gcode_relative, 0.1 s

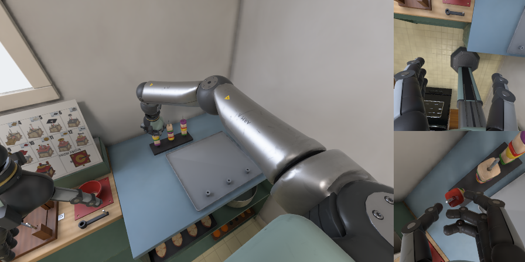R 783 -198 147, 35 -7 -93, -59 -79 -17, 10, tips 0 -43 145, 23 17 147, 0 -15 123, -23 -20 110. L 390 134 365, 0 0 -100, 0 -100 0, 126, tips 0 76 145, 23 -74 147, 0 -74 147, -23 -74 147. Base. Head -32 42. Camera 128 -43 728, 63 -39 -67, -53 -85 0

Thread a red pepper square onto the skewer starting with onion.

T1 G91 G1 X-6.2 Y-2.7 Z6.5 A0.2 B-0.1 C0.7 S9.8
